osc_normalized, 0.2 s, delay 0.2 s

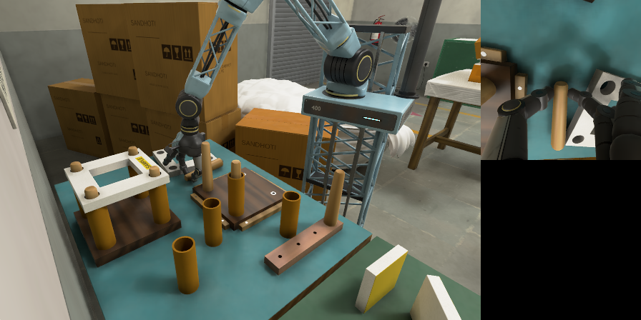R 581 -349 916, -1 -12 -99, -11 -99 12, 23, tips 0 -24 176, 30 113 167, 0 22 177, -30 111 168. Base. Camera 1185 343 1453, -70 -53 -47, -60 80 0

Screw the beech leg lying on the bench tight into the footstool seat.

[-0.024, 0.004, 0.141, 0.020, 0.000, 0.001, 0.90, 0.000, 0.000, 0.000, 0.000, 0.000, 0.000, 0.000, 0.000, 0.000, 0.000, 0.000, 0.000, 0.000, 0.000, 0.000]
